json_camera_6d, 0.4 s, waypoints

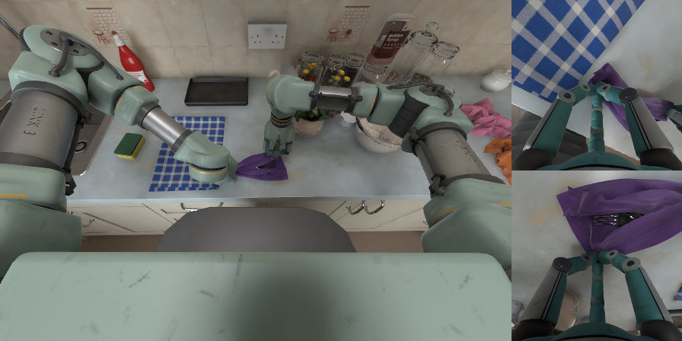R 71 -65 649, 1 49 87, -78 -55 31, 1, tips 0 -7 146, 8 6 146, -7 6 147. L -96 2 632, 1 9 100, 26 -96 8, 0, tips 0 5 147, 1 -5 145, -10 -5 146. Base. Head 0 60. Camera 1482, 0 -50 -87
{"right": {"position": [0.071, -0.065, 0.649], "rotation": [-0.627, 0.681, -0.378, -0.779, -0.545, 0.310], "gripper": 0.001, "thumb": [0.000, -0.007, 0.146], "index": [0.008, 0.006, 0.146], "middle": [-0.007, 0.006, 0.147]}, "left": {"position": [-0.096, 0.002, 0.632], "rotation": [-0.966, -0.256, 0.029, 0.258, -0.963, 0.083], "gripper": 0.000, "thumb": [0.000, 0.005, 0.147], "index": [0.001, -0.005, 0.145], "middle": [-0.010, -0.005, 0.146]}, "base": [0.000, 0.000, 0.000], "head": [0.002, 1.048]}

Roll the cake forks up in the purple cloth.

{"right": {"position": [0.075, -0.061, 0.631], "rotation": [-0.627, 0.708, -0.325, -0.779, -0.567, 0.267], "gripper": 0.047, "thumb": [0.000, 0.025, 0.121], "index": [-0.030, -0.017, 0.107], "middle": [0.030, -0.018, 0.107]}, "left": {"position": [-0.097, -0.013, 0.625], "rotation": [-0.966, -0.256, 0.033, 0.258, -0.961, 0.103], "gripper": 0.024, "thumb": [0.000, -0.016, 0.133], "index": [-0.021, 0.012, 0.125], "middle": [0.016, 0.010, 0.127]}, "base": [0.000, 0.000, 0.000], "head": [0.003, 1.048]}
